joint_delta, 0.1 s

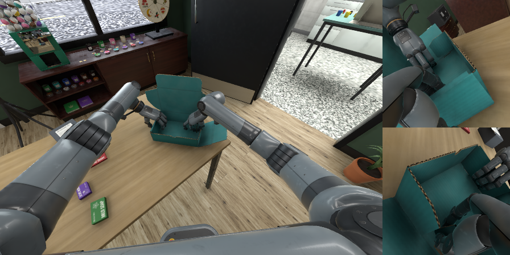R joints 40 27 -40 77 61 -70 -53, 621 -94 26, 14 -19 -97, 6 98 -18, 25, tips 25 45 120, 25 59 122, 6 114 121, -15 75 121. L joints 63 18 -34 24 91 -84 -98, 646 131 36, -2 -11 -99, 20 97 -11, 44, tips 17 -16 123, 26 -77 124, 6 -77 125, -15 -78 121. Torso joints 692. Base. Head -6 50. Camera 124 -8 642, 64 -6 -77, -10 -100 0

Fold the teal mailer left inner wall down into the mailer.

R509494490487496493500485t496517492i499488496m500501500r500500500 L525491491463507494493501t500500500i500500500m500500499r500499500 T496 B500500500
